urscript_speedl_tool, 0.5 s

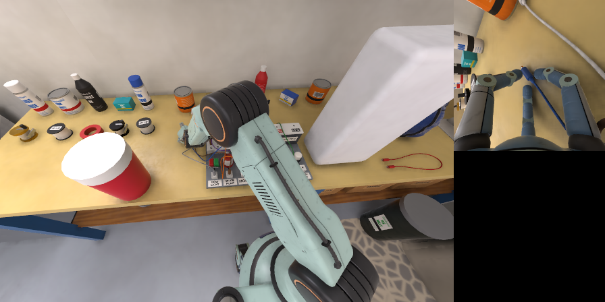R -233 622 559, -40 61 68, 31 79 -53, 26, tips 0 -22 146, 19 7 145, -19 7 146. Base. Head -5 55. Camera 639, 0 82 58, 100 0 0

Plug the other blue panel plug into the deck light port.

speedl(in_tool([0.000, 0.001, 0.001, 0.00, 0.00, 0.00]), a=5)
rq_move(255)
set_thumb([0.000, 0.010, -0.002])
set_index([-0.038, -0.022, -0.020])
set_middle([0.031, -0.018, -0.012])
set_base([0.000, 0.000, 0.000])
set_head([0.00, 0.00])
